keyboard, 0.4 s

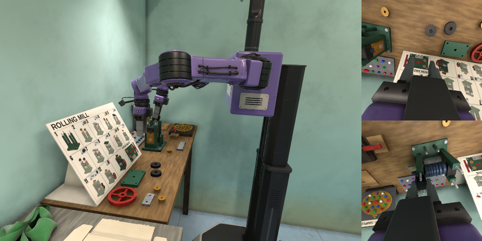R -127 279 1154, -22 98 3, -16 -1 -99, 26. L -165 299 904, 0 100 0, -16 0 -99, 39. Base. Camera 452, 1 25 97, 100 -4 0

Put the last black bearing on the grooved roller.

R> f5 x14
